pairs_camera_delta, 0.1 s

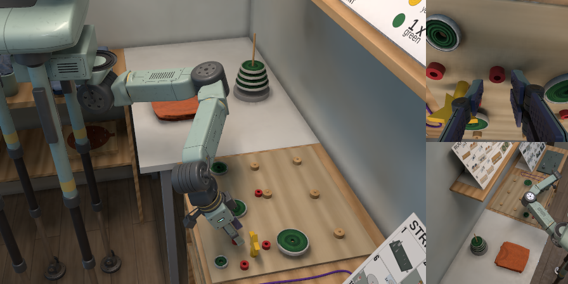R 58 234 1160, 43 63 64, -30 -57 76, 36. Base. Camera 1728, 0 -80 -60

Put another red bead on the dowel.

position x=+0 y=+6 z=+5 rotation rx=-0.1 ry=+0.0 rz=+0.0 | base forward=+0 left=+0 turn_left=+0.0
